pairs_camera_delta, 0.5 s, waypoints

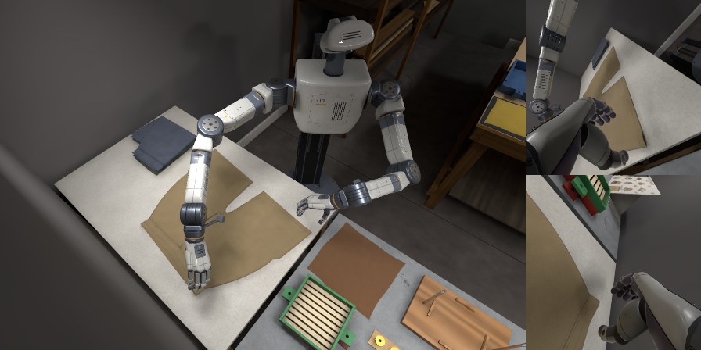R -227 339 975, -37 75 54, 52 65 -55, 61, tips 15 9 125, 21 85 125, 4 86 125, -12 87 121, -28 89 109. L 185 154 1079, -20 76 62, 83 47 -31, 63, tips 15 -9 124, 21 -87 125, 4 -87 125, -12 -87 121, -27 -88 109. Base. Camera 1061, -2 -61 -80

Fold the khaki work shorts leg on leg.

R: position x=-6 y=+11 z=+8 rotation rx=+1.9 ry=+0.3 rz=-0.3 grip=-2 thumb thumb_x=+0 thumb_y=+3 thumb_z=+0 index index_x=+0 index_y=-3 index_z=+0 middle middle_x=+0 middle_y=-3 middle_z=+0 ring ring_x=+0 ring_y=-4 ring_z=+0 little little_x=+0 little_y=-3 little_z=+0 | L: position x=-33 y=+32 z=+22 rotation rx=-2.8 ry=+9.6 rz=+11.3 grip=-7 thumb thumb_x=+0 thumb_y=-4 thumb_z=+0 index index_x=+0 index_y=+4 index_z=+0 middle middle_x=+0 middle_y=+3 middle_z=+0 ring ring_x=+0 ring_y=+3 ring_z=+0 little little_x=+0 little_y=+3 little_z=+0 | base forward=+0 left=+0 turn_left=+0.0
